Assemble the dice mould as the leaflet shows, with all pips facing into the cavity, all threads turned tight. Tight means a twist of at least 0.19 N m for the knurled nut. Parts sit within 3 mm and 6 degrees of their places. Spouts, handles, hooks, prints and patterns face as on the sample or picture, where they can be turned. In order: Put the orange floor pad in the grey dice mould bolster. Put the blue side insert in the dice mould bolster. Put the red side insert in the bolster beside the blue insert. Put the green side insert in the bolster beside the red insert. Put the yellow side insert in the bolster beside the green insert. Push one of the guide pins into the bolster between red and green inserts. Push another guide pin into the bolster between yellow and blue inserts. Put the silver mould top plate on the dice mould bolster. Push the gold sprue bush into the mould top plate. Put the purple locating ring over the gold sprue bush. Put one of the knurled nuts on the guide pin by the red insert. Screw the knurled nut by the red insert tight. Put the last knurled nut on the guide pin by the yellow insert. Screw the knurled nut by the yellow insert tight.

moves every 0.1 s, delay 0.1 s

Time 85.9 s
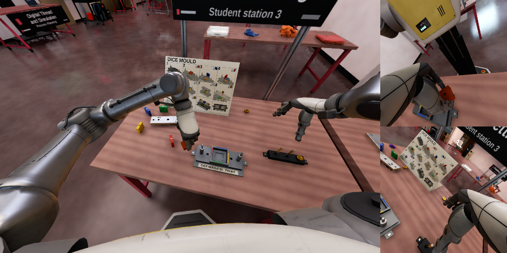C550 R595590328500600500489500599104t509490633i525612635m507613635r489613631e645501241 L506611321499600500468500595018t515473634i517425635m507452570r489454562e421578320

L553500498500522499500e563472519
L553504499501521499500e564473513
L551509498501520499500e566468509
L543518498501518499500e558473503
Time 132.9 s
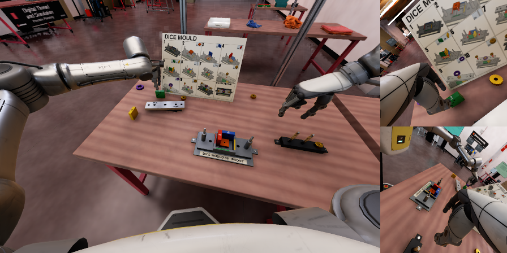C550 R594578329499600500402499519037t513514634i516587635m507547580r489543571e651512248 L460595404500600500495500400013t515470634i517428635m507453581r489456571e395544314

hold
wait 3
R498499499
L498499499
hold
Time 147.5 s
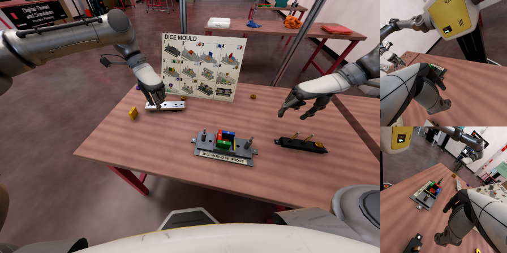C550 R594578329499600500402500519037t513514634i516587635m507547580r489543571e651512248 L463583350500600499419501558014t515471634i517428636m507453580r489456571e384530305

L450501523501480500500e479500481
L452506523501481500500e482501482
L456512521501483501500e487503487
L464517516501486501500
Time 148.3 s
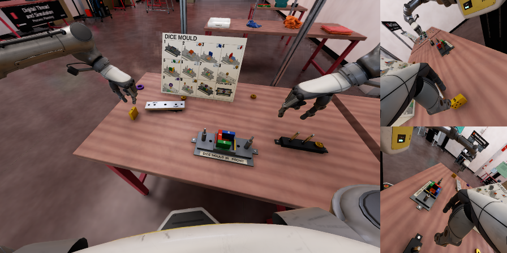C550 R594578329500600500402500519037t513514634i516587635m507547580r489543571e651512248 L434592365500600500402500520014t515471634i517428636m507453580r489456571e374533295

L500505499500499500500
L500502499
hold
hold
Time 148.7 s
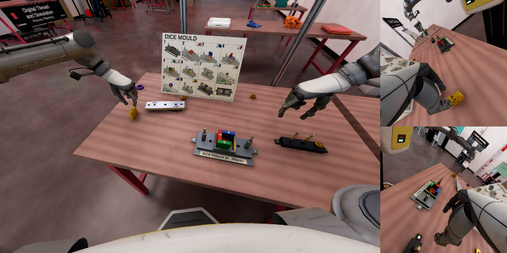C550 R594578329500600500402500519037t513514634i516587635m507547580r489543571e651512248 L434595365500600500402500518014t515471634i517428636m507453580r489456571e373535295

hold
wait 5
L500503498
L500508498
L500513498
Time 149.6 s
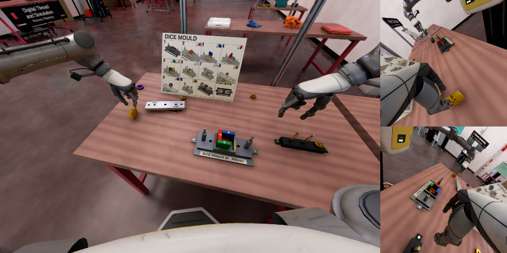C550 R594578329500600500402500519037t513514634i516587635m507547580r489543571e651512248 L434596365500600500402500518014t515471634i517428636m507453580r489456571e373535295

L500515498
L500514498
L499512499
L499509499
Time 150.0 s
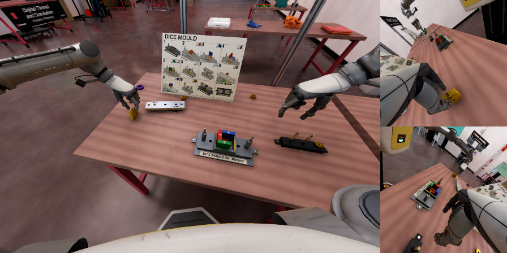C550 R594578329500600500402500519037t513514634i516587635m507547580r489543571e651512248 L434602364500600500402500518014t515471634i517428636m507453580r489456571e373538295

L500507499e503500504
Le502499502
hold
L499499499
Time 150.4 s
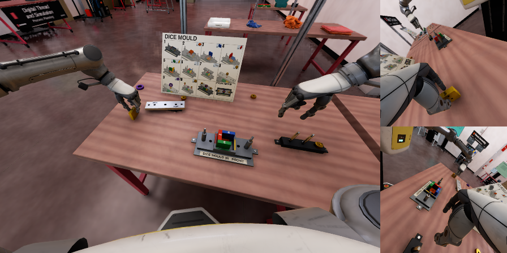C550 R594578329500600500402500519037t513514634i516587635m507547580r489543571e651512248 L434605365500600500402500518014t515471634i517428636m507453580r489456571e373539295

Lt500499501i500503500
Lt501496501i500506500
Lt501495500i500506500
Lt501494500i500506500
Lt501494500i501506500
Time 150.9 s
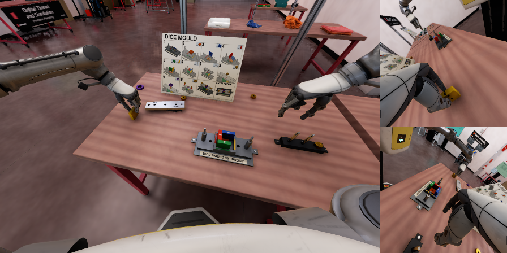C550 R594578329500600500402500519037t513514634i516587635m507547580r489543571e651512248 L434605365500600500402500518008t516467635i517433636m507453580r489456571e373539295

Li501506500
Lt500499499i500503499
Lt501495498i501506498m500500499r500500499
Lt501491497i501508497m500500496r500500497
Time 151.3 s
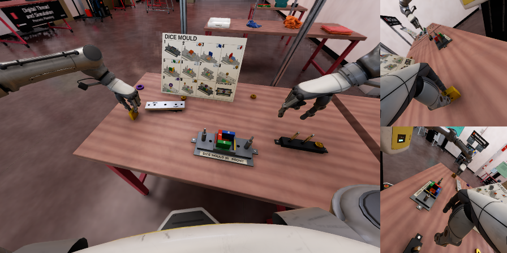C550 R594578329500600500402500519037t513514634i516587635m507547580r489543571e651512248 L434605365500600500402500518003t516465635i517437636m507453580r489456571e373539295

Lt501491498
Lt501492498m500500496r500500497
Lt501492498m500500497r500500497
Lt501492498m500500497r500500497
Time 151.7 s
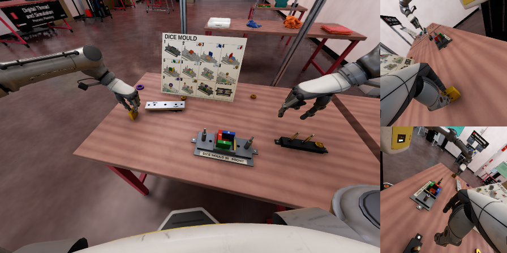C550 R594578329500600500402500519037t513514634i516587635m507547580r489543571e651512248 L434605365500600500402500518002t516464634i517438636m507453576r489456567e373539295

L499498499t501492498m500500497r500500497
L499493499
L500486499t501492498m500500497r500499498
L502475498500501500500
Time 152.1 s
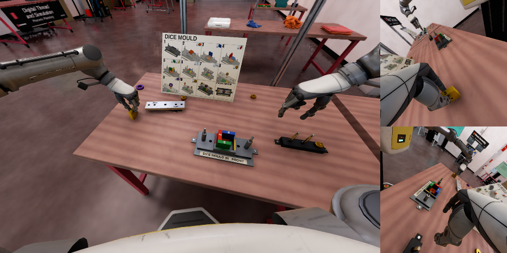C550 R594578329500600500402500519037t513514634i516587635m507547580r489543571e651512248 L434603365500600500402500518002t516463634i517438636m507453572r489456564e373538295

L504465497
L509456495t501492498m500499499r500499499e503479499
L516453492e505475500
L526457487e506478501
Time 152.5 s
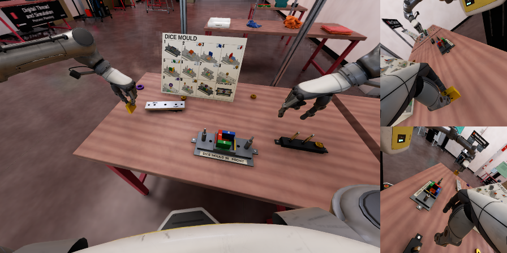C550 R594578329500600500402500519037t513514634i516587635m507547580r489543571e651512248 L436591364500600500402500518002t516463634i517438636m507452570r489455563e373533294

L536464483
L544477480
L549488478
L551496477e513492511
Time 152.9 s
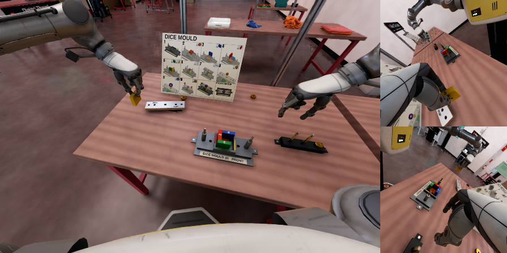C550 R594578329500600500402500519037t513514634i516587635m507547580r489543571e651512248 L450576358499600500402499519003t516463634i517438636m507452570r489455562e376525295

L551498477e515493513
L551499476500501499500e517492514
L551500476
L551500477
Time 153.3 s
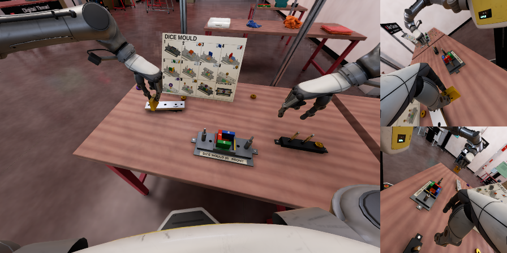C550 R594578329500600500402500519037t513514634i516587635m507547580r489543571e651512248 L471575349499600500402499519003t516463634i517437636m507452570r489455562e382521300

L550500477
L550499477e530491519
L550499477e532489518
L551499476e535489518
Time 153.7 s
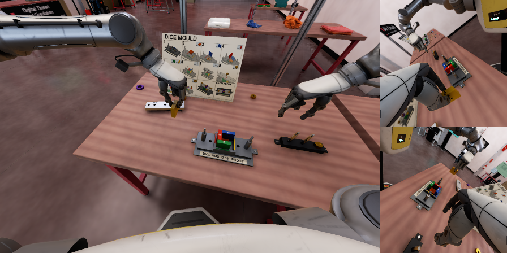C550 R594578329500600500402500519037t513514634i516587635m507547580r489543571e651512248 L493576340499600500402499519003t516463634i517437636m507452570r489455562e392517307

L551500476e538490518
L551499477501501499500e541490517
L550500477e543490515
L551501477e545489513
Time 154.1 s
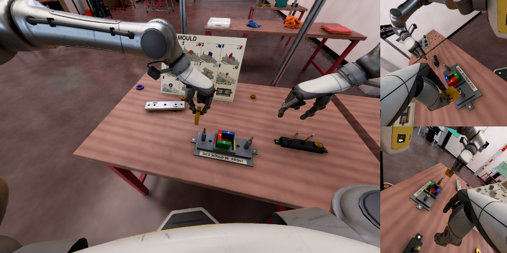C550 R594578329500600500402500519037t513514634i516587635m507547580r489543571e651512248 L517576329499600500402499520003t516463634i517437636m507452570r489455562e412511316

L550502477500500499500e547491512
L547506479e546494510
L541511481e542498508
L531516486e533502506
